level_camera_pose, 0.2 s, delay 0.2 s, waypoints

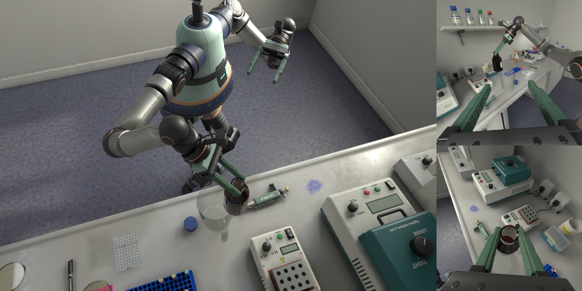R 52 681 341, 67 71 -23, -29 -4 -95, 37. L 148 672 741, -43 19 -88, -90 -2 43, 80. Camera 1891, 0 83 56, 100 0 0
R513670335567571477471496405037 L537668435457519412410498543080

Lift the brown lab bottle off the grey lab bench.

R519674360568571483479497402000 L537682423453523415413499549080
